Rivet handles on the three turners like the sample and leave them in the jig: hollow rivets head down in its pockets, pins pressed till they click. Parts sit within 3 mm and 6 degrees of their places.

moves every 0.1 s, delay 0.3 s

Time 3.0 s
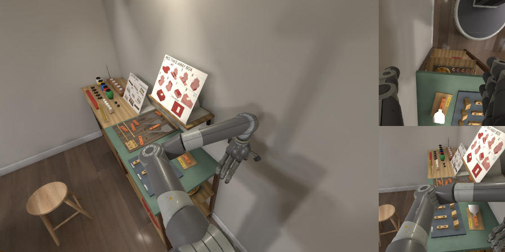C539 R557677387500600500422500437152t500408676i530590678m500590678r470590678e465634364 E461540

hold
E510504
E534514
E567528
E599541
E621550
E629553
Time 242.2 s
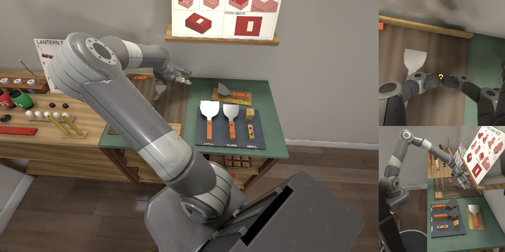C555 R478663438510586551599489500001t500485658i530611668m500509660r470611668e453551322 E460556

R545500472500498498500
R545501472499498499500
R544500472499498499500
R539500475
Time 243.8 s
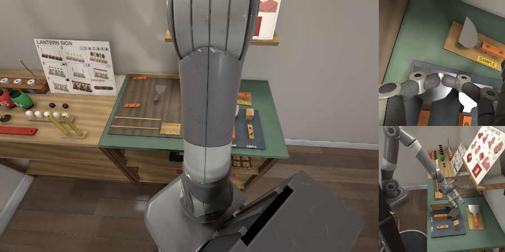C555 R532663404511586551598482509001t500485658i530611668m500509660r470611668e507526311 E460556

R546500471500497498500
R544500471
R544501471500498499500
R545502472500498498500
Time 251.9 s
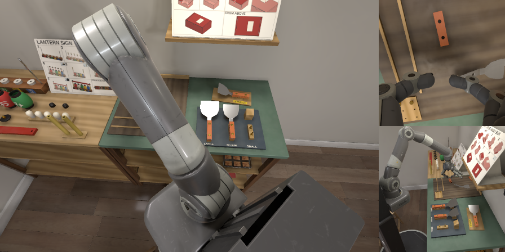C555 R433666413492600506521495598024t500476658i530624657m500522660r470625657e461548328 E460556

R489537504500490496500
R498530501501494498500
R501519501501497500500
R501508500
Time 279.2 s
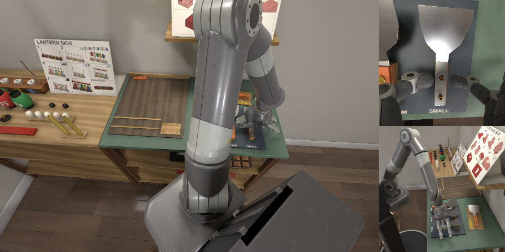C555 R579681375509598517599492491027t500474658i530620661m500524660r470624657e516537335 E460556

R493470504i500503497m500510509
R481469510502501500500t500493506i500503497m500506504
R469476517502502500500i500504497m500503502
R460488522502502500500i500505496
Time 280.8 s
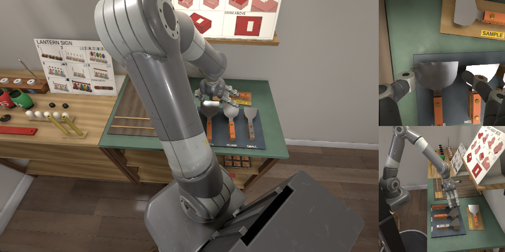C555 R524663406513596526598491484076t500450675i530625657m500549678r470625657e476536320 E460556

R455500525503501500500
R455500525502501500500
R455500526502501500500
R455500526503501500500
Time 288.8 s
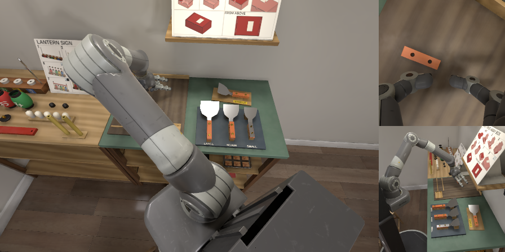C555 R439679434493595529590493543025t500473657i530623658m500522659r470623659e453559333 E460556

R493500503496483497500t500498502i500503497m500509504
R493499503496483497500i500503497
R491499503497483497500
R491500503497484497500i500506494
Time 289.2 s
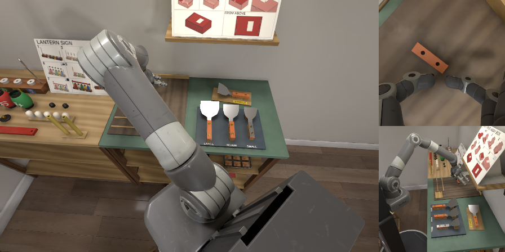C555 R435679436490598520573494568022t500476658i530620661m500520660r470624658e456561339 E460556

R490501503497484497500
R491501503498483497500
R492501502498483496500
R493501502498483496500
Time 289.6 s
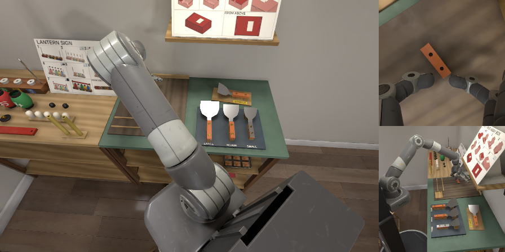C555 R431679437491599512553494585024t500475658i530619662m500522660r470625657e457565343 E460556

R495501502499483496500
R496502501499483496500
R497501501499483496500
R498503501499483496500
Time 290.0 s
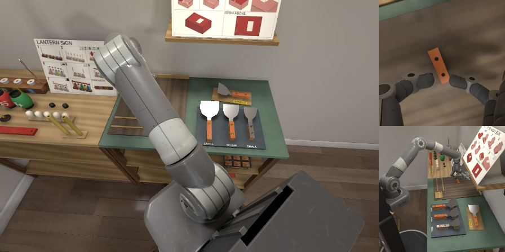C555 R428680438494600508528494596024t500475658i530619662m500522660r470625657e457569347 E460556

R499505501499484496500
R500507500500489497500
R499507500500494499500
R500505499500497499500
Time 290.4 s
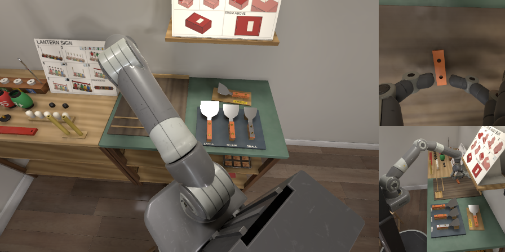C555 R427681438498600505505495600024t500475658i530619662m500522660r470625657e457572349 E460556

hold
hold
hold
R500507500
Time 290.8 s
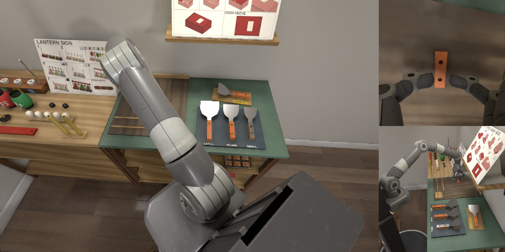C555 R427684438500600505496495600024t500475658i530619662m500522660r470625657e457573350 E460556

R500513500
R500514500
R500511500
R500507500
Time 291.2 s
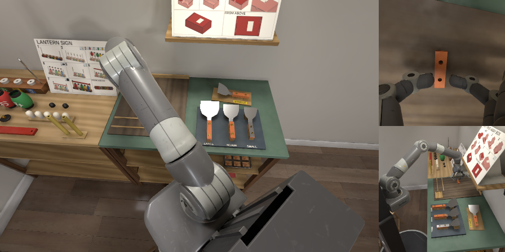C555 R427686438500600505496495600024t500475658i530619662m500522660r470625657e457575350 E460556

hold
hold
Rt500505500m500496500
Rm500495500
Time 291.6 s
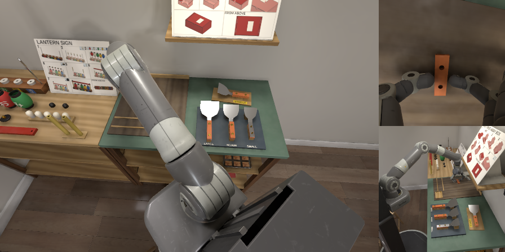C555 R427690438500600505496495600024t500475658i530619662m500522660r470625657e456576351 E460556

Rt500505500m500495500
Rt500504500m500495500
Rt500500499i500505495m500498499r500499501
Ri500502498m500497498r500494505
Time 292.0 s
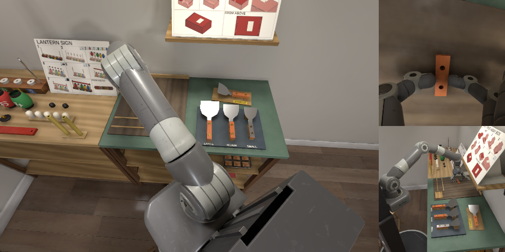C555 R427690438500600505496495600017t500479658i530619662m500519660r470625657e456576351 E460556

Ri500501500r500493506
Rt500502499i500499500m500497499r500492506
Rr500492506
Ri500497502r500493505
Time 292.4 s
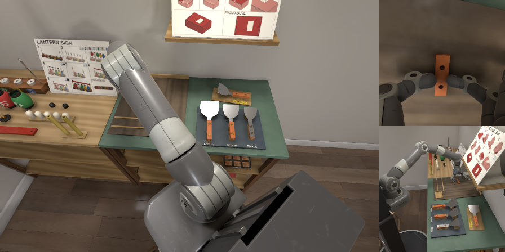C555 R427689438500600505496495600016t500478658i530618663m500518659r470619661e456576351 E460556

Ri500494504
R500499499r500497502
R500493499500501500500i500496503
R500484497500502500500
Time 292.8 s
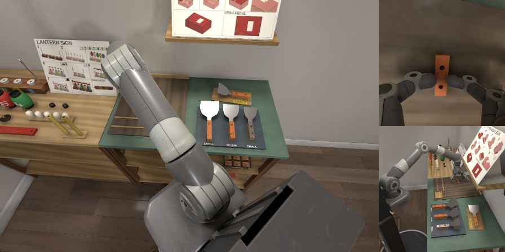C555 R427689438500600505496495600016t500479658i530615665m500518660r470612667e456576351 E460556

R499473491500505500500
R500465484500509500500
R506461479500514500500
R515463476500516500500
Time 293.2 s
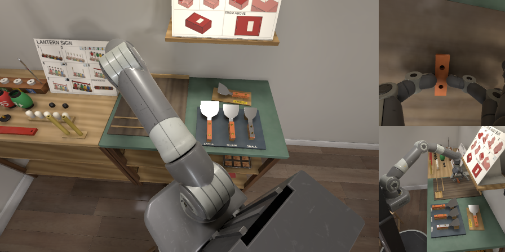C555 R427681435500600505502495600016t500479658i530611667m500518660r470611667e456571348 E460556

R529472476499516500500
R541484478499515499500
R548493480499514499500e512476482
R549498481499513500500
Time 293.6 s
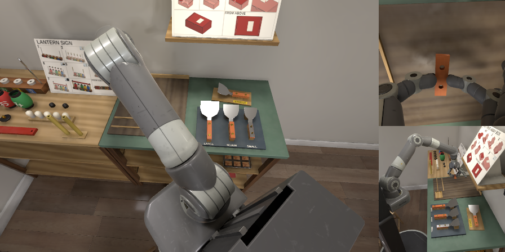C555 R433668426501600506523494597016t500479658i530611668m500518660r470611667e459556337 E460556

R549500482499513500500
R550500483499513499500
R550500483500513499500
R549500483500513499500
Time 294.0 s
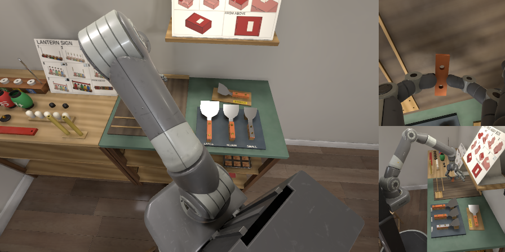C555 R457666416502600505545495589016t500479658i530611668m500518660r470611667e466546330 E460556

R549500482499513500500
R550500483499514500500
R550500483500514499500
R549500482500513499500
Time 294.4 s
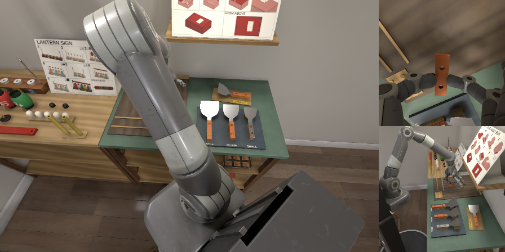C555 R476666410502600505560495580016t500479658i530611668m500518660r470611667e473540326 E460556

R549500482499513499500
R549500483499513500500
R549500483500513500500
R549500482500513499500
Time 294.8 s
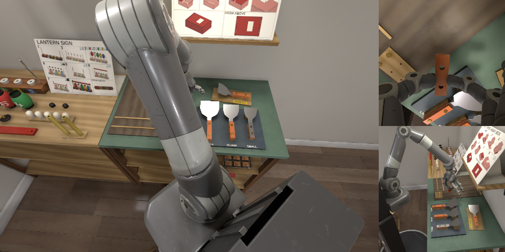C555 R498666402504600504575495566016t500479658i530611668m500518660r470611667e481535323 E460556

R549500482500513499500
R549500483499513499500
R549500483499513500500
R549500483500513500500
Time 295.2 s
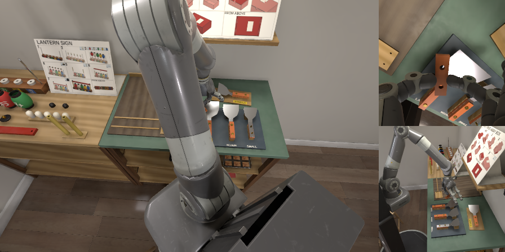C555 R523666393504600503588495547016t500479658i530611668m500518660r470611667e488533322 E460556

R549500483500513499500
R549499482500513499500e510503509
R548500482500513500500e511504510
R549501483500513500500e515504512
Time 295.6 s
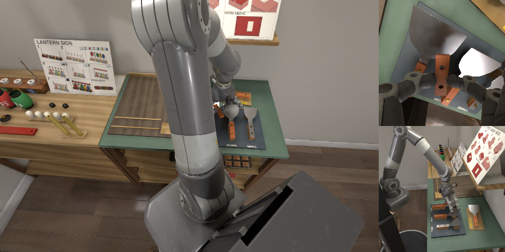C555 R542666386505600502595495531016t500479658i530611668m500518660r470611667e495532324 E460556

R549503483499512499500e517505514
R546506484499512499500e517507517
R534514488500513499500e513511520
R520520493500513499500e508513521
